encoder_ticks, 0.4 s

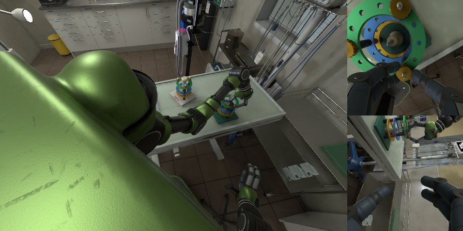R joints -25 -35 144 0 -68 1, 408 -72 197, 90 40 -17, 16 7 99, 49, tips 0 -34 145, 12 33 146, -12 33 146. L joints 4 38 76 36 -94 123, 702 206 168, 0 1 -100, 47 -88 -1, 15, tips 0 17 145, 12 -16 146, -12 -15 147. Torso joints 655. Base. Head 52 57. Camera 76 55 812, 34 43 -84, 79 -62 0
1767,1645,3684,2046,1275,2055,49,0,-34,145,12,33,146,-12,33,146,2099,2479,2913,2454,975,3445,15,0,17,145,12,-16,146,-12,-15,147,655,0,0,2048,2639,2692

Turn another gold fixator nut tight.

1766,1644,3684,2046,1275,2056,49,0,-34,145,12,33,146,-12,33,146,2104,2573,2742,2528,763,3067,1,0,16,145,12,-15,146,-12,-14,146,655,0,0,2048,2638,2692
